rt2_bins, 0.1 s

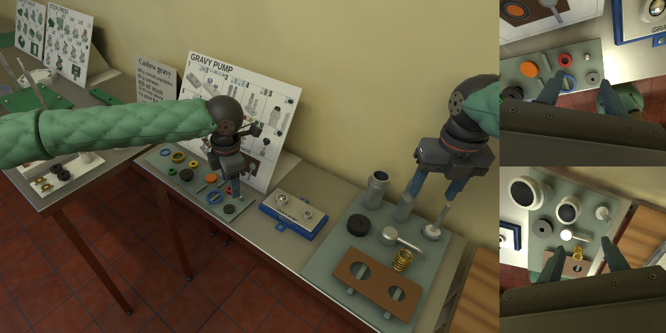R 784 -654 167, 0 0 -100, -1 -100 0, 58. L 837 -213 75, 1 0 -100, -84 -53 -1, 58. Base. Camera 310 -367 637, 72 14 -68, 16 -99 -3

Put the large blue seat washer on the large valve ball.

0 128 128 128 128 128 128 120 128 139 125 128 128 130 121 128 128 128
